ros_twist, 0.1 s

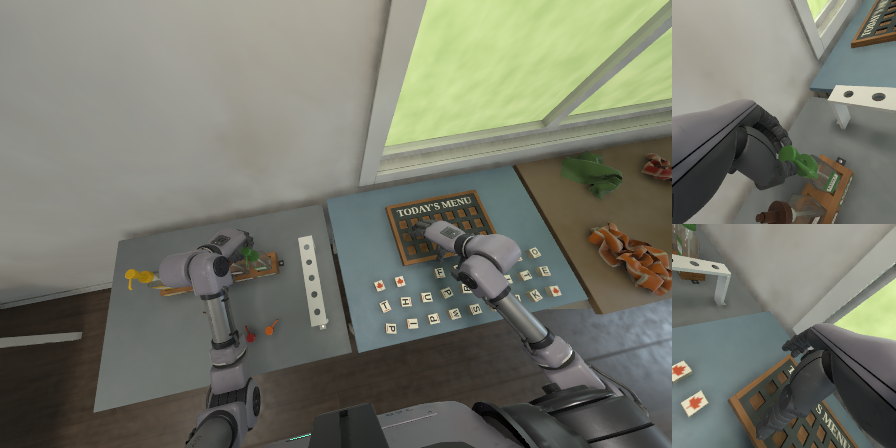R 350 -330 1012, 0 0 -100, 91 42 0, 96, tips 15 -12 123, 26 105 124, 5 106 125, -16 106 122, -40 102 103. L 450 231 1011, 0 0 -100, -86 51 0, 20, tips 13 -28 124, 22 -63 125, 5 -62 124, -12 -43 56, -28 -40 51. Base. Camera 215 -11 1709, 35 -7 -93, -20 -98 0

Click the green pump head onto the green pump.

right_twist: {linear: {x: 0.000, y: 0.000, z: 0.000}, angular: {x: 0.00, y: 0.00, z: 0.00}}
right_gripper: {position: 0.096}
right_thumb: {thumb_x: 0.000, thumb_y: 0.000, thumb_z: 0.000}
right_index: {index_x: 0.000, index_y: 0.000, index_z: 0.000}
right_middle: {middle_x: 0.000, middle_y: 0.000, middle_z: 0.000}
right_ring: {ring_x: 0.000, ring_y: 0.000, ring_z: 0.000}
right_little: {little_x: 0.000, little_y: 0.000, little_z: 0.000}
left_twist: {linear: {x: 0.003, y: 0.001, z: -0.046}, angular: {x: 0.00, y: 0.00, z: 0.00}}
left_gripper: {position: 0.005}
left_thumb: {thumb_x: 0.000, thumb_y: 0.000, thumb_z: 0.000}
left_index: {index_x: 0.000, index_y: 0.000, index_z: 0.000}
left_middle: {middle_x: 0.000, middle_y: 0.000, middle_z: 0.000}
left_ring: {ring_x: 0.000, ring_y: 0.000, ring_z: 0.000}
left_little: {little_x: 0.000, little_y: 0.000, little_z: 0.000}
cmd_vel: {linear: {x: 0.000, y: 0.000}, angular: {z: 0.00}}
